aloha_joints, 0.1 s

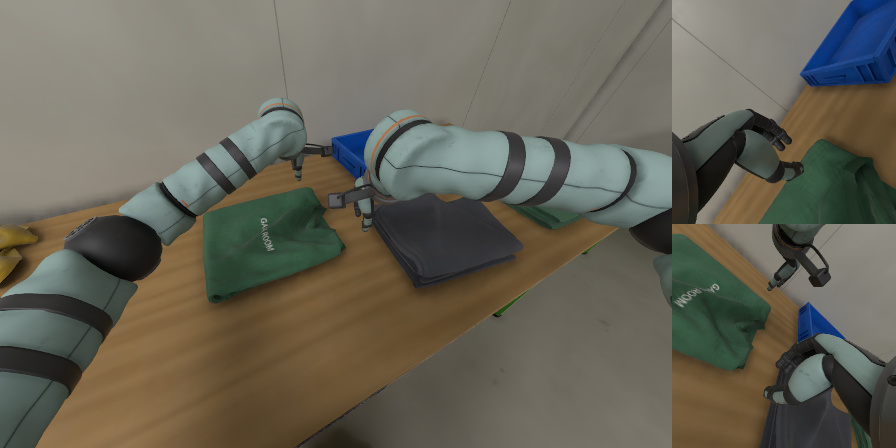R joints 106 53 -67 113 98 -104 109, 546 -52 152, 0 0 -100, 99 13 0, 28, tips 13 19 105, 18 59 106, 4 59 105. L joints 93 34 -47 70 64 -98 86, 740 97 138, 17 2 -99, -97 -15 -17, 28, tips 13 -19 105, 18 -59 105, 3 -60 105. Torso joints 134. Base. Head 0 28. Camera 232 -1 442, 72 0 -70, 0 -100 0
[1.624, 0.585, -0.828, 1.213, 1.125, -1.712, 1.498, 0.34, 0.013, -0.019, 0.105, 0.018, -0.059, 0.105, 0.003, -0.060, 0.105, 1.844, 0.919, -1.165, 1.967, 1.711, -1.823, 1.906, 0.35, 0.013, 0.019, 0.105, 0.018, 0.059, 0.106, 0.004, 0.059, 0.105, 0.134, 0.000, 0.000, 0.000, 0.001, 0.488]

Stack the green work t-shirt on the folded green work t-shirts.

[1.617, 0.600, -0.822, 1.240, 1.131, -1.722, 1.508, 0.34, 0.013, -0.019, 0.105, 0.018, -0.059, 0.105, 0.003, -0.059, 0.105, 1.856, 0.912, -1.170, 1.972, 1.719, -1.834, 1.924, 0.35, 0.013, 0.018, 0.104, 0.019, 0.058, 0.106, 0.004, 0.060, 0.105, 0.134, -0.009, 0.013, -0.010, 0.002, 0.488]
